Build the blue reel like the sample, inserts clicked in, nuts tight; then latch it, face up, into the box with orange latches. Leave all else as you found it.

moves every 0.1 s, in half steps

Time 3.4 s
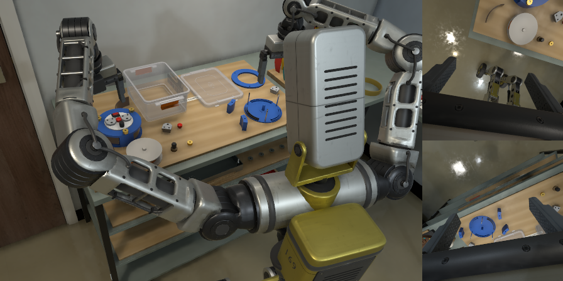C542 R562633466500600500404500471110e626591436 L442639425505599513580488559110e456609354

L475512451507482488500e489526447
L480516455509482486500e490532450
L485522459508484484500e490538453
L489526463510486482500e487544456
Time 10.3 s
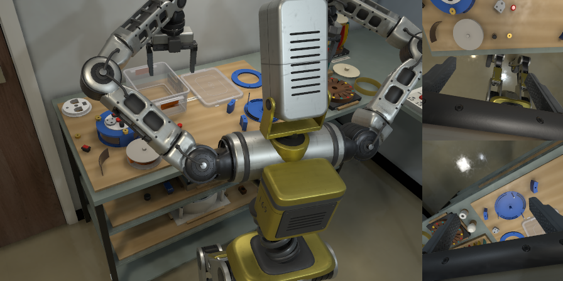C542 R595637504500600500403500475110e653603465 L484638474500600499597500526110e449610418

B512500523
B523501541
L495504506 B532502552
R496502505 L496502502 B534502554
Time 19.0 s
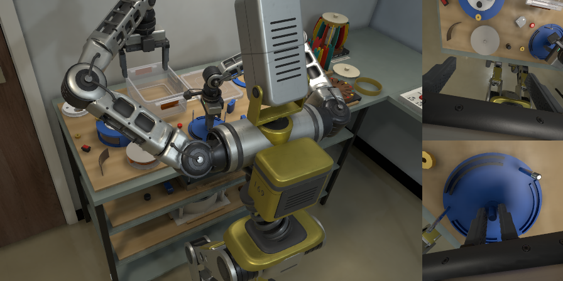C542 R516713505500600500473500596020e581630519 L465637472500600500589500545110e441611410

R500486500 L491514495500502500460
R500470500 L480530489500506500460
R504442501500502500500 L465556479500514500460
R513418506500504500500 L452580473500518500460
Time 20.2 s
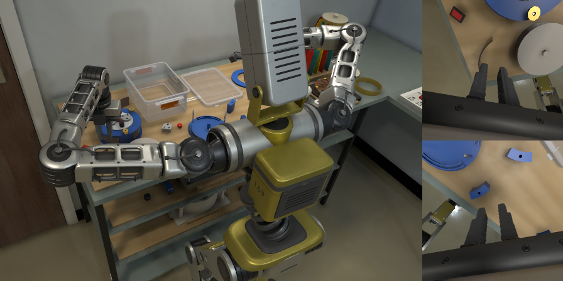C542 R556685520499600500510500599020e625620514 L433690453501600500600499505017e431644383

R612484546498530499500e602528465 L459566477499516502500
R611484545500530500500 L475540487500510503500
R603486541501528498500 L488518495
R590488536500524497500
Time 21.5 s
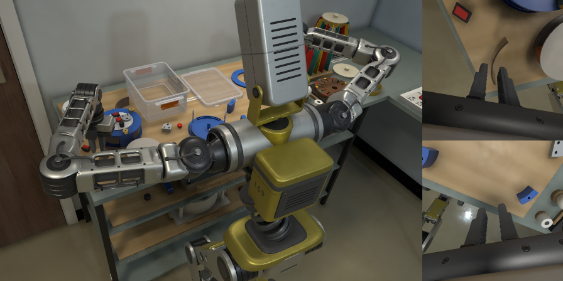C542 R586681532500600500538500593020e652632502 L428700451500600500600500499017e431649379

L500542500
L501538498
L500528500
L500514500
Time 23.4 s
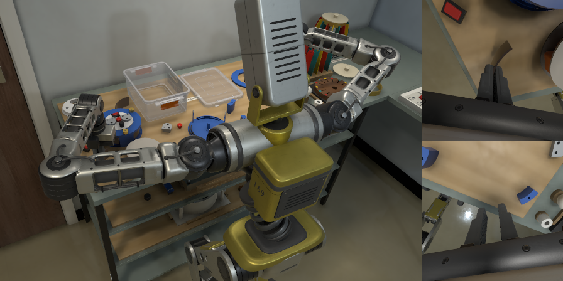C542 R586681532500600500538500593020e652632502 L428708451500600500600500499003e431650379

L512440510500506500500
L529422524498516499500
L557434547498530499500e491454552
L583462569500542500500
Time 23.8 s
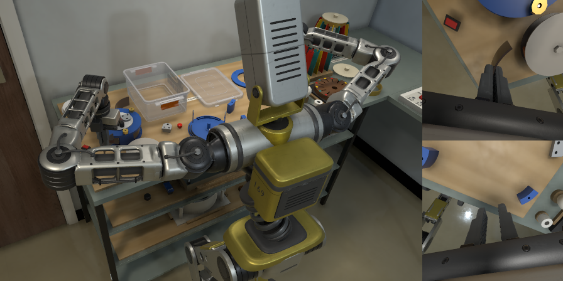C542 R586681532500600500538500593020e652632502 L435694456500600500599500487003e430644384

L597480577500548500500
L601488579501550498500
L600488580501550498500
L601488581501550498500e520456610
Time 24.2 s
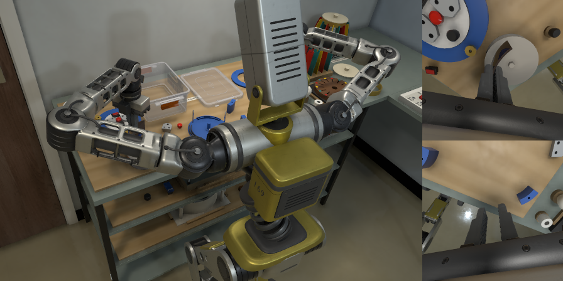C542 R586681532500600500538500593020e652632502 L455690473500600500588500453003e430634406

L601490581501550498500e529460609
L600488580501550498500e539470613
L599488582501550498500e547476609
L599488582501550498500
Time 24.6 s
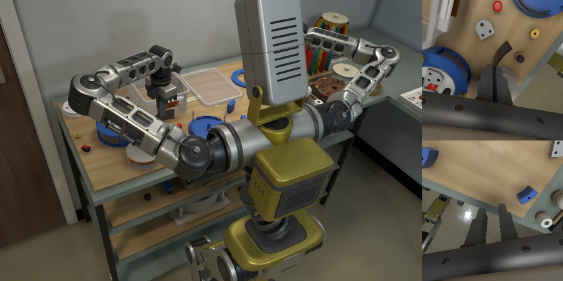C542 R586681532500600500538500593020e652632502 L477688490500600500565500424003e438627430

L600488580500550500500
L598488579500550500500
L599490582503550500500e578500591
L597494580503548500500e586502581
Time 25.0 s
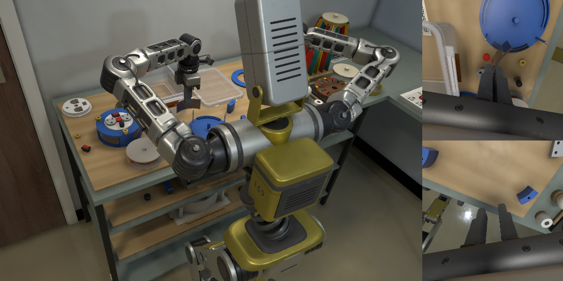C542 R586681532500600500538500593020e652632502 L501685510500600500528500404003e459626456

R500500500 L594512575501546498500e588514575
L584538567501542498500
L554568547503528500500
L525588523502514501500
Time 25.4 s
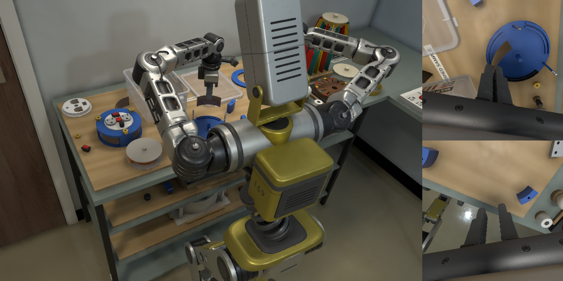C542 R586681532500600500538500593020e652632502 L516693521500600499503499400003e470632465

L505576509
L500550503
L497522500
hold
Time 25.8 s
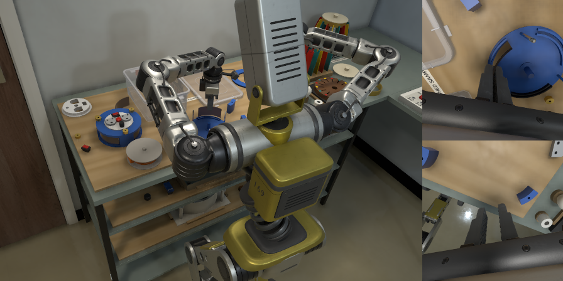C542 R586681532500600500538500593020e652632502 L517704522500600500501500400003e471639468

L497500500500500500500
L500500500
hold
L498504499
L498510499
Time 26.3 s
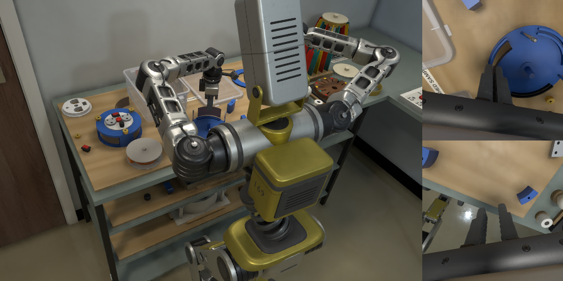C542 R586681532500600500538500593020e652632502 L516705522500600500501500400003e471639468

L498512499e498500499
L501512498e502500501
L501510498e500502500
L500510500e500504500
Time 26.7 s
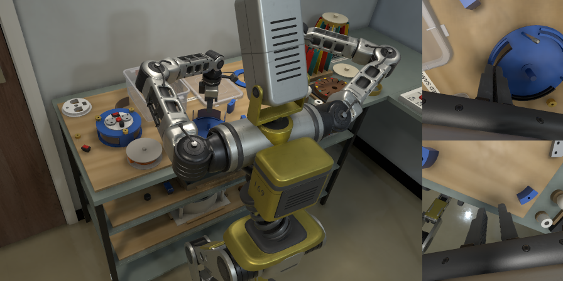C542 R586681532500600500538500593020e652632502 L516707522500600500501500400003e471639468

L500506500
hold
hold
L500504500500500500510
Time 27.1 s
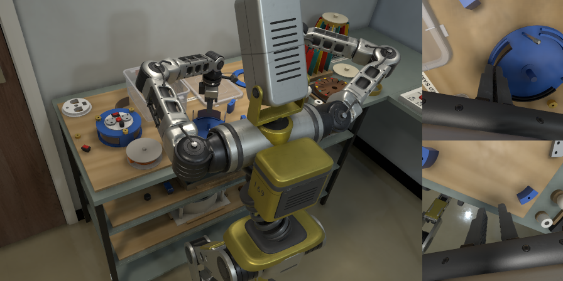C542 R586681532500600500538500593020e652632502 L516708522500600500501500400006e471639468

L500504500501500498509
hold
hold
hold
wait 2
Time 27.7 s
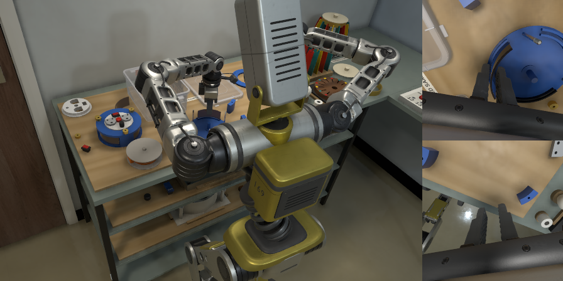C542 R586681532500600500538500593020e652632502 L516708522501600500501500400012e470640468

R485508493500512500510 L500484500
R469516484500526500500 L497464497
R445530470498544499500e465472520 L483436489500498500500
R424540458500560500500e445462529 L468420476500494500500
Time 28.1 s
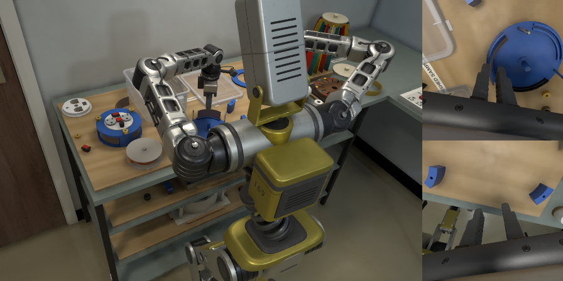C542 R578685528500600500559500581030e648629505 L514698520501600501502501400012e469636466

R409546450500570500500e425462537 L440432450498488499500
R406548448500574500500e414466538 L414460429497484500500
R406548448500574500500e405470536 L401476418499482502500
R413546451500570503500e403474529 L400482414500480500500
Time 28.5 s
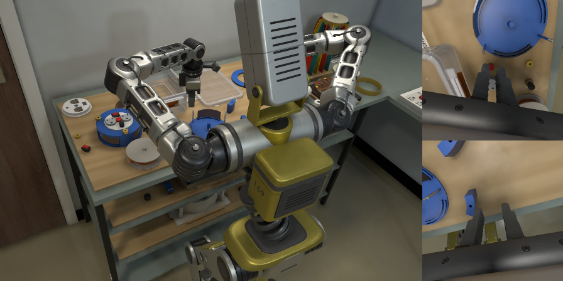C542 R556697515501600500594499534030e624620514 L494689503501600501516501401012e448628447

R434536464500554503500 L400484414500480500500
R458522476500536500500 L397486415497480500500e430498393
R478510489500518500500 L398484416497482500500e441502389
R493502496 L400484414499482502500e449508383
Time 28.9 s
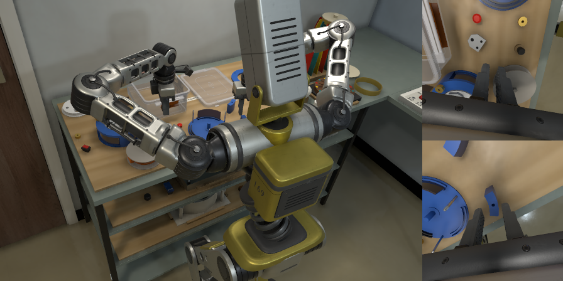C542 R550700512501600500598499518030e617619515 L475686487501600501528500404012e437628429

L400484414499480502500
L400484417497480500500
L404486421498482499500
L414488429499484502500
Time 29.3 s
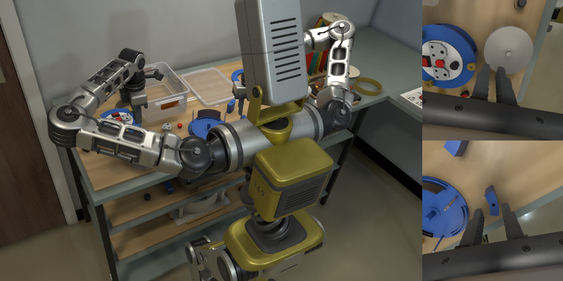C542 R550700512500600500598500518030e617619515 L455683470501600501541500409012e430634404

L437490448499488502500
L460494467499492502500
L479498485
hold
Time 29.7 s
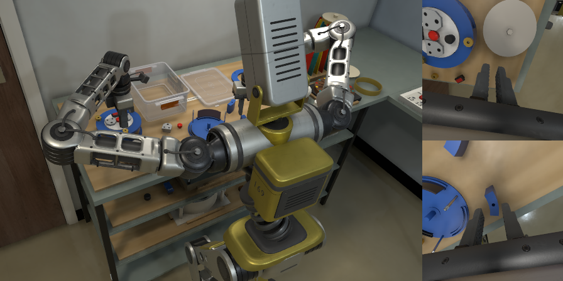C542 R550700512501600500598500518030e617619515 L447681464501600501546500411012e430638394

hold
hold
R501512498
R501524498
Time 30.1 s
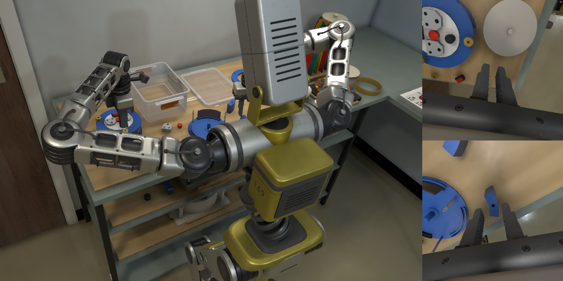C542 R550701512501600500598499518030e617619516 L447681464500600500546500411012e430638395

R501534498
R500538500
R501536498
R500526500e500520510
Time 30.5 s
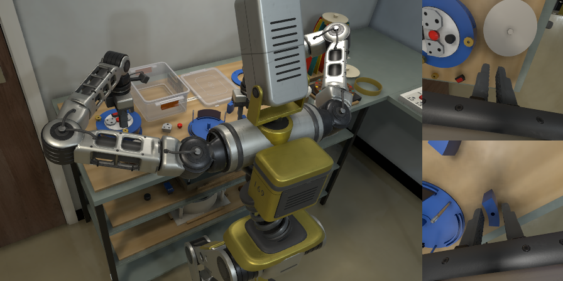C542 R550709512501600500598499518030e615622518 L447681464500600500546500411012e430638395

R500514500
hold
hold
hold
R500500500499500502471
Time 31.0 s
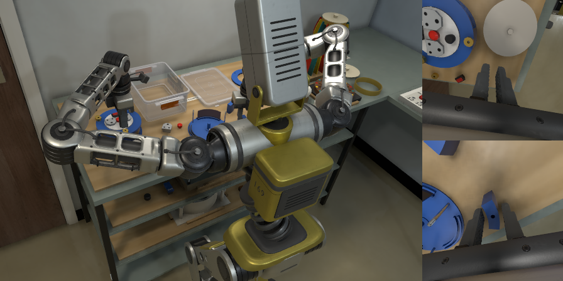C542 R550710512500600500598500518030e615624518 L447681464500600500546500411012e430638395

hold
hold
hold
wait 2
R500486500
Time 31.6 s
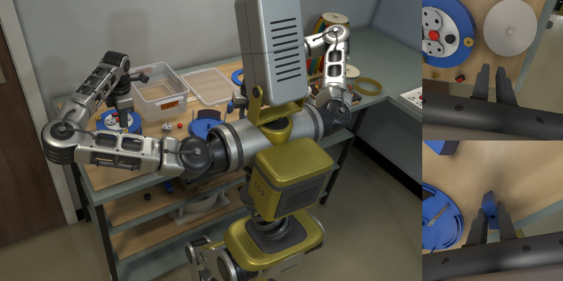C542 R550710512500600499598500518017e615624518 L447681464500600500546500411012e430638395

R499470502
R487444503500494500500
R472424503500484500500
R448414504501472498500
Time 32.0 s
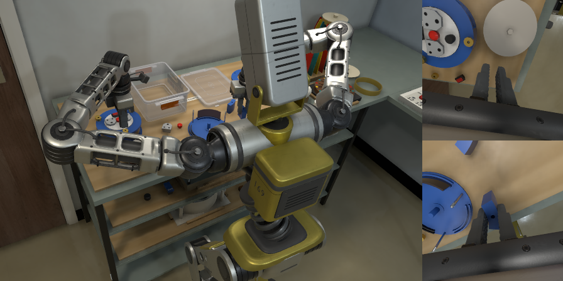C542 R546697512500600500597500526017e616620517 L447681464500600500546500411012e430638395

R428420505500462500500
R425454506500460500500
R439490504500466500500
R465516502502482501500
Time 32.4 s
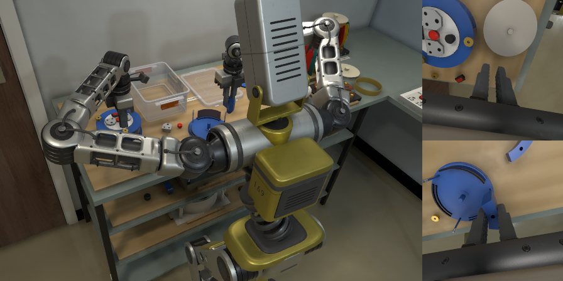C542 R532689513501600500586500550017e603618517 L447681464500600500546500411012e430638395

R487526503500494503500e485506503
R499520502
hold
hold
hold
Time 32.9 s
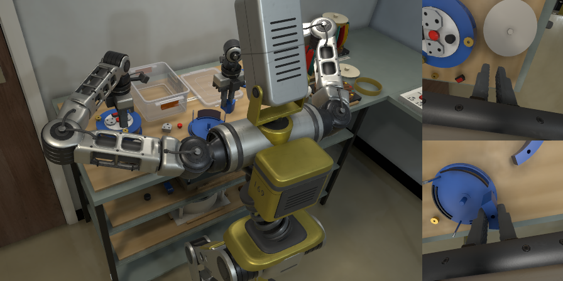C542 R531692514499600500586501551017e601619517 L447681464500600500546500411012e430638395

R501502498
R501506498500502497500
R501512498
R500512500501502498500
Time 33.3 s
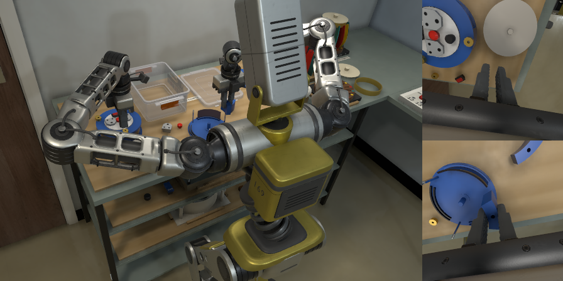C542 R532694513501600500587500550017e601619517 L447681464500600500546500411012e430638395

R500512500
R500512500500500500500
R500512500
R500512500
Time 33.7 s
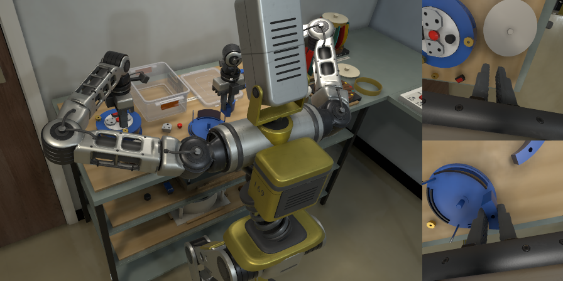C542 R532696513501600500587499550017e600620518 L447681464500600500546500411012e430638395

R500512500
R500512500
R500512500
R500512500
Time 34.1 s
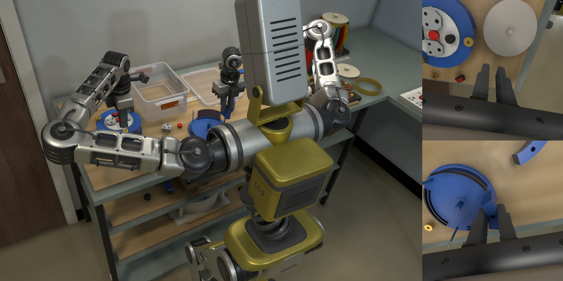C542 R532699513501600500587499550017e600621518 L447681464500600500546500411012e430638395

R500512500
R500512500
R500510500
R500510500
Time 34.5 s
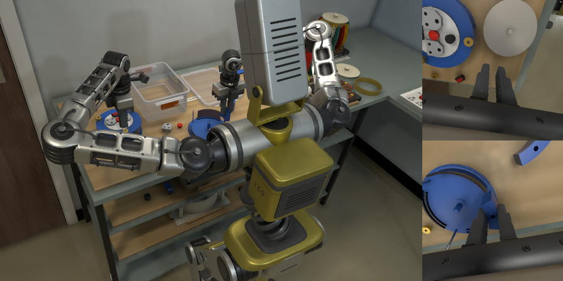C542 R532701513501600500587499550017e599622519 L447681464500600500546500411012e430638395

R500512500
R500512500
R500512500
R500512500
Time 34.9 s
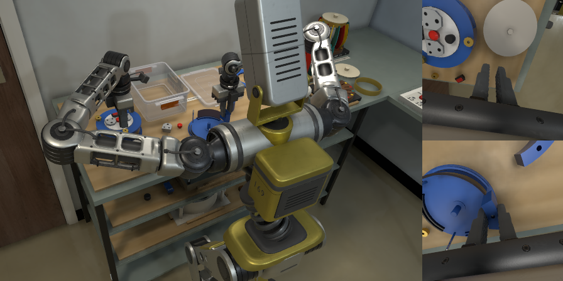C542 R532704513501600500587499550017e599623519 L447681464500600500546500411012e430638395

R500512500
R500512500
R500512500
R500510500
